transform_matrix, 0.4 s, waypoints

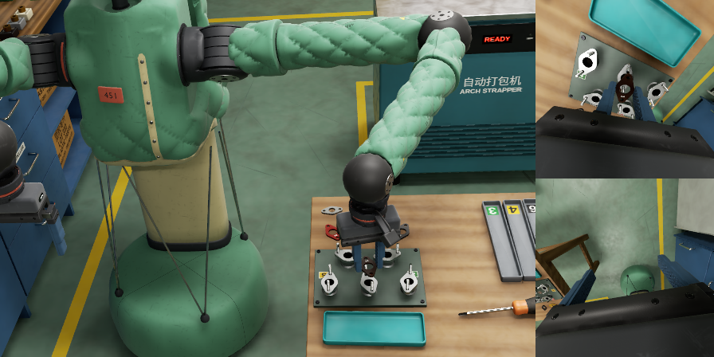R 835 7 1088, 0 0 -100, 0 -100 0, 110. L 672 581 880, 0 0 -100, 21 -98 0, 31. Camera 1693 545 1889, -78 -11 -61, -7 99 -9
right matrix: 1.000 0.001 -0.002 0.835 0.001 -1.000 -0.002 0.007 -0.002 0.002 -1.000 1.088; gripper: 0.110
left matrix: 0.978 0.211 0.002 0.672 0.211 -0.978 0.003 0.581 0.003 -0.002 -1.000 0.880; gripper: 0.031

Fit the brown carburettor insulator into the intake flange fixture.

right matrix: 1.000 0.001 -0.001 0.835 0.001 -1.000 -0.001 0.007 -0.001 0.001 -1.000 1.087
left matrix: 0.977 0.212 0.000 0.673 0.212 -0.977 0.000 0.582 0.000 0.000 -1.000 0.878; gripper: 0.000
